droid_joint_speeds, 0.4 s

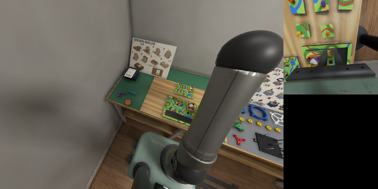R joints -15 29 -39 133 39 29 34, 384 -117 72, 0 0 -100, -100 -2 0, 22. Torso joints 526. Base. Camera -2 176 724, 51 20 -84, 37 -93 0

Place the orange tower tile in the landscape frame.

[0.39, 0.11, 0.08, -0.20, -0.03, 0.08, -0.39, 0.80, 0.000, 0.000, 0.000, 0.000]
